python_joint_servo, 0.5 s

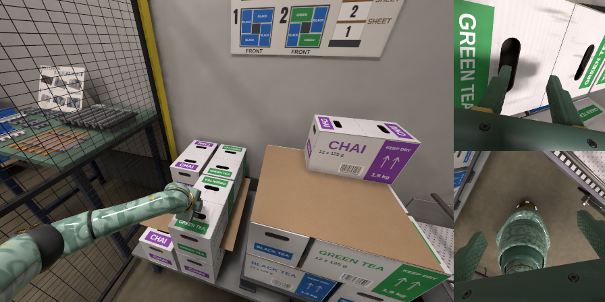R joints 51 137 -36 132 -82 90 -158, 272 -449 742, 0 1 -100, -65 -76 0, 110. L joints 51 45 -58 96 52 -73 -21, 600 272 428, 53 0 -85, 85 -1 53, 44. Torso joints 224. Base. Head 17 33. Camera 202 26 997, 80 25 -55, 29 -96 0
right.servo_j([0.886, 2.388, -0.621, 2.302, -1.423, 1.572, -2.754])
right.gripper.move(0.110)
left.servo_j([0.895, 0.791, -1.006, 1.681, 0.908, -1.280, -0.373])
left.gripper.move(0.044)
torso.move(0.224)
base.move(0.000, 0.000, 0.000)
head.move(0.298, 0.580)

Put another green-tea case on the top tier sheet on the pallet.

left.servo_j([0.903, 0.730, -1.019, 1.549, 0.868, -1.190, -0.442])
head.move(0.297, 0.577)
